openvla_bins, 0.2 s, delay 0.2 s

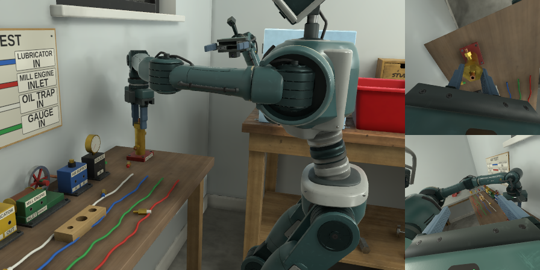R 70 -297 1341, -45 29 -84, -89 -5 46, 110. L -208 -36 1306, -2 96 27, 64 22 -73, 37. Base. Camera 438, 2 -96 -27

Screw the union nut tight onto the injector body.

128 128 128 128 128 128 255 128 128 128 126 178 142 69 128 128 128
